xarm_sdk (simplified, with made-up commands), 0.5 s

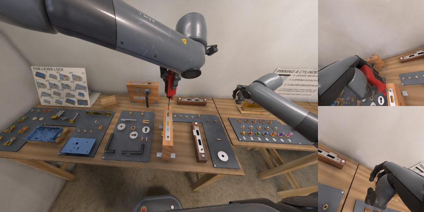R 587 -524 164, 0 0 -100, 92 -39 0, 8, tips 18 29 108, 25 63 109, 6 44 75, -13 40 66. L 522 -88 355, -1 0 -100, -95 -30 1, 35, tips 17 -21 123, 26 -73 124, 6 -73 124, -14 -43 56. Base. Camera 130 -6 613, 70 -5 -71, -7 -100 0
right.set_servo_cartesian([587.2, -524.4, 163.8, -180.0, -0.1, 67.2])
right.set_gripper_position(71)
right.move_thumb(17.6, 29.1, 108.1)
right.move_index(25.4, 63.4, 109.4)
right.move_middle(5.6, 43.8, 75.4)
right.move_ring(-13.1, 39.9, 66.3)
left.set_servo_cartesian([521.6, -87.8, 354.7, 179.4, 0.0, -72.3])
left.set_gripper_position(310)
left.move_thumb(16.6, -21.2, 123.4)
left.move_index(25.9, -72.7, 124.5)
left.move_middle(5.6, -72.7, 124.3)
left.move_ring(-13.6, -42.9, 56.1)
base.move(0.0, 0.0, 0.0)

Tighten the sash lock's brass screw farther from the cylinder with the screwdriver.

right.set_servo_cartesian([588.0, -524.5, 163.3, -179.9, -0.1, 67.2])
right.set_gripper_position(74)
right.move_thumb(17.7, 29.2, 108.1)
right.move_index(25.5, 63.5, 109.4)
right.move_middle(5.6, 43.7, 75.6)
right.move_ring(-13.3, 40.0, 65.7)
left.set_servo_cartesian([521.6, -87.0, 347.9, 179.1, 0.0, -73.1])
left.set_gripper_position(179)
left.move_thumb(22.7, -67.2, 102.4)
left.move_index(23.9, -46.9, 116.4)
left.move_middle(5.6, -48.1, 114.2)
left.move_ring(-13.5, -43.0, 56.0)
base.move(0.2, 0.0, 0.0)
